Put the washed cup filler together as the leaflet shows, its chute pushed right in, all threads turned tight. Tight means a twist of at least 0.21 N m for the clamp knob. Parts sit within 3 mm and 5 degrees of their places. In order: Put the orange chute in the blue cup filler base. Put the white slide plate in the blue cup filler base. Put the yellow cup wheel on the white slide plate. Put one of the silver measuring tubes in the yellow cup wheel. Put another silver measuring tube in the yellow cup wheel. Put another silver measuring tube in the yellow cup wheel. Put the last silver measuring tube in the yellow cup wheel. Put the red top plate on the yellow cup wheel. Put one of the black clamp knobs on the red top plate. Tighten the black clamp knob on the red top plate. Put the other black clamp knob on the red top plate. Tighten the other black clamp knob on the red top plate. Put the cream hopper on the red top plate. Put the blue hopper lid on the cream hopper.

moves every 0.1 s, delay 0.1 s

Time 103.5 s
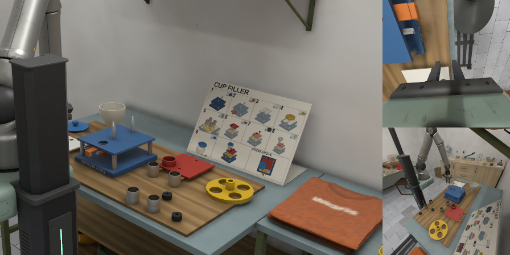C521 R393674655500600500436500423029e398531620

R501500500 B546500500
B540501500
B535501500
B529500500
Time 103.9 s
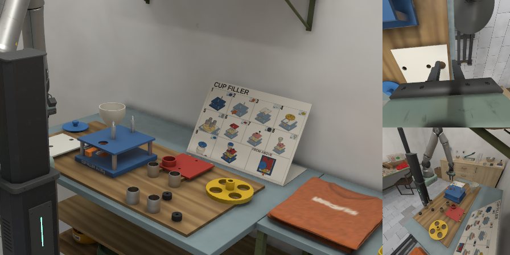C521 R378674667500600500436500423029e382531634

B522500500
B515500500
B508500500
hold
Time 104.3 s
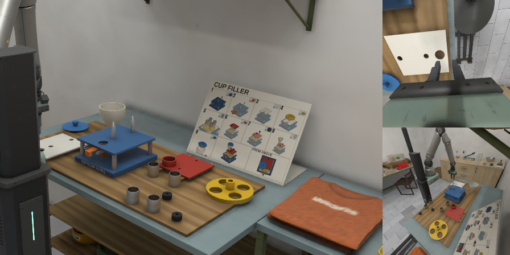C521 R371674673500600500436500423029e374531640

hold
hold
hold
R501513499
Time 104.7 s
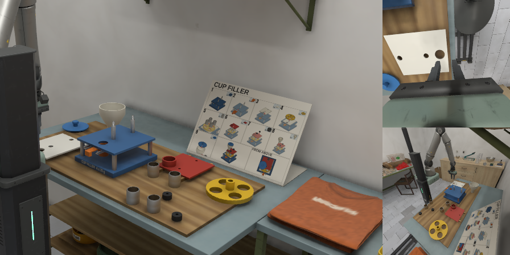C521 R371674673500600500436500423029e374531641

R501526499
R501532500
R501532499
R501525499
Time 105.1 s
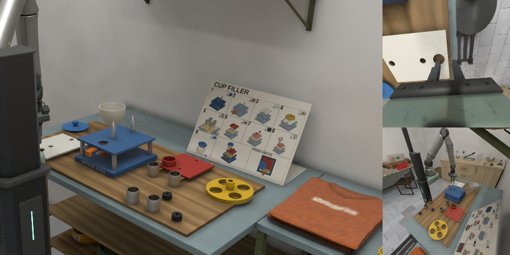C521 R372685673500600500436500423029e373537650

R500517500
R500508500
R500502500
hold
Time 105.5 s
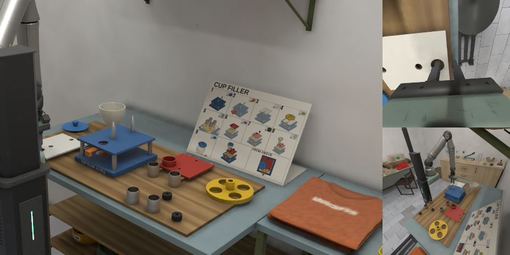C521 R372691672500600500436500423029e372543658

hold
R500500500500500500471
hold
hold
hold
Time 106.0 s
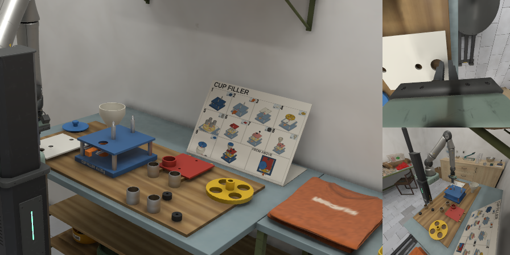C521 R372691672500600500436500423009e372543658

R500498500
R501488500
R503477499
R510468497
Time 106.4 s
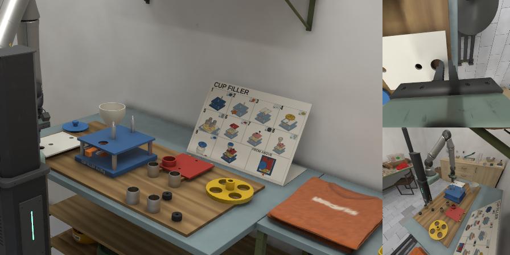C521 R372688672500600500436500423010e372542656

R517464495
R522460493
R525458492
R528458491
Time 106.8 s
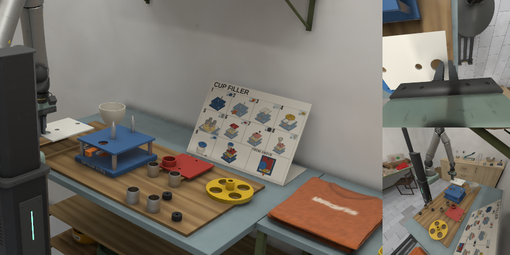C521 R380671670500600500436500423010e379530638

R530459490
R533463490
R536469490
R536480489
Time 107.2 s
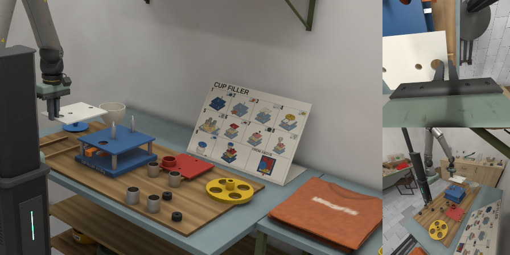C521 R394654665500600500437500423010e380521617

R536490489
R541497488
R546500486
R547500485
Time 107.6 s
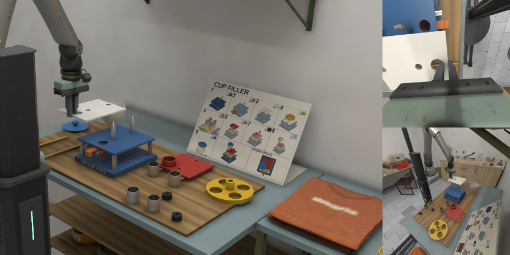C521 R412650660499600500437499423010e382520612

R544501486
R536501488
R527501491
R516504495
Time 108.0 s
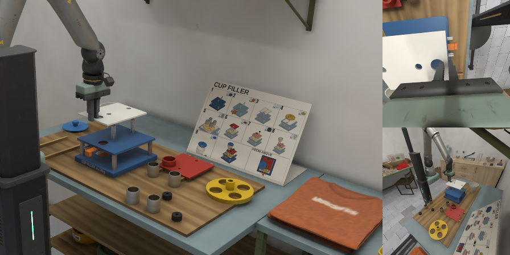C521 R429650655499600500436499423010e390523611

R507508499
R502506500
hold
hold
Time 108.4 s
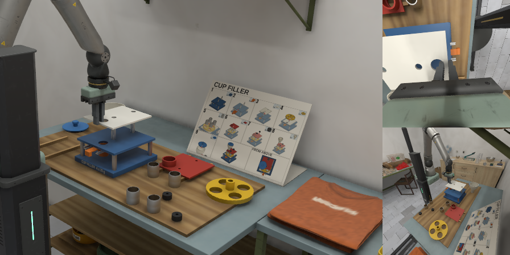C521 R432653654500600500436499423010e393524612

hold
R499507501
R499514501
R500514501501500499500
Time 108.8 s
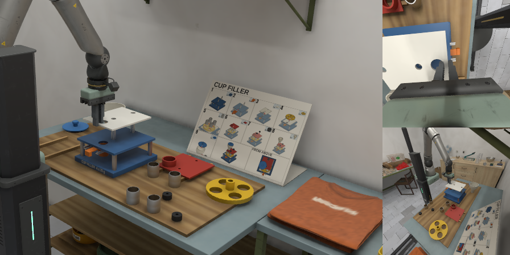C521 R432655654500600500436499423010e394525613

R500511500
R499508499
R500505500
R500503500
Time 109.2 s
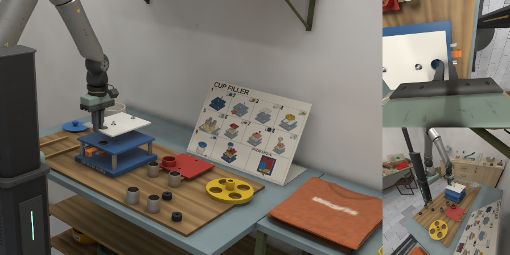C521 R432660654500600500436500423010e397527615

R500501500
hold
hold
R500508500
R500517500
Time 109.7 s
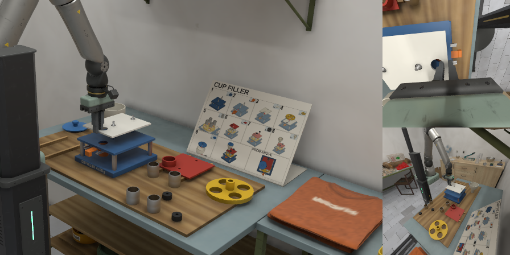C521 R432660654500600500436500423010e398527616

R500521500
R500520500
R500516500
R500511501
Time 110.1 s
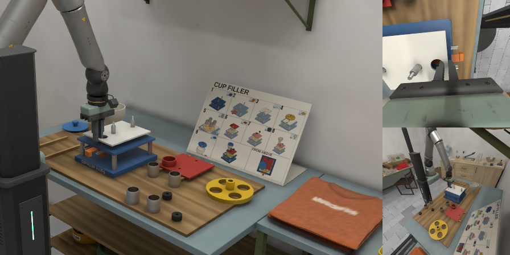C521 R432669654500600500436500423010e403531620

hold
R500501500500500500512
hold
hold
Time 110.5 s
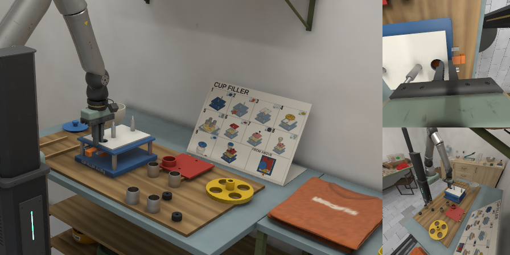C521 R432672654500600500436500423010e405533622

R500501500
hold
hold
hold
hold
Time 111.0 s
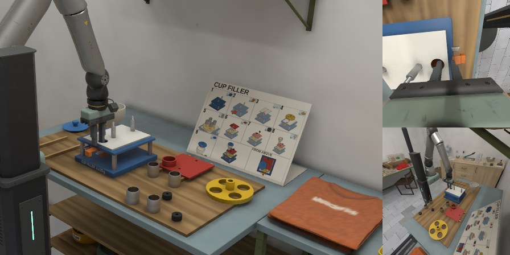C521 R432671654500600500436500423022e405533622

R500490500
R502480499
R507482497499499499500
R514489495498497498500
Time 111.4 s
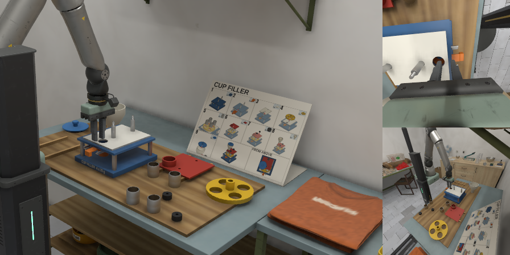C521 R433666654501600500436500423022e402530619

R525494491497495497500
R536497487496493495530
R543500484495492493500
R548500483495491492500
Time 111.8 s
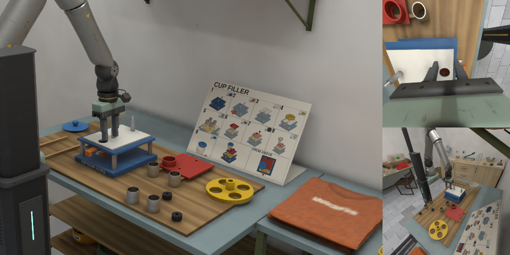C521 R446664649507600495444500417051e403530618

R550500483495490491500
R551501482495490491500
R551501483495491491500
R551501483496491491500
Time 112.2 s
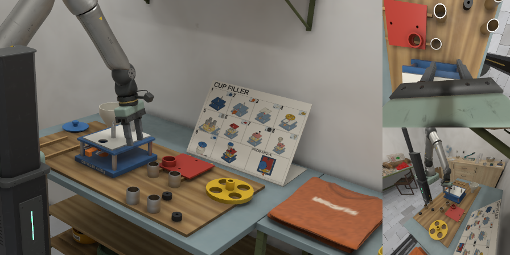C521 R468664641521597490456500410052e409534619

R550502484496490490500
R550504483496490490500
R550505484497490490500
R551506483498491490500
